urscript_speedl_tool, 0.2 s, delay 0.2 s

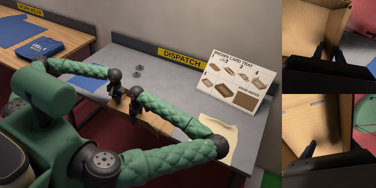R -6 1041 976, 1 100 4, -46 4 -89, 91. L -142 1024 1111, 0 100 0, -88 0 48, 35. Base. Camera 1054, 1 65 76, 100 -2 0

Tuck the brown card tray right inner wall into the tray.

speedl(in_tool([0.000, 0.000, 0.000, 0.00, 0.00, 0.00]), a=5) # right
rq_move(45) # right
speedl(in_tool([0.001, 0.000, 0.005, 0.00, 0.00, 0.00]), a=5) # left
rq_move(168) # left
set_base([0.000, 0.000, 0.00])
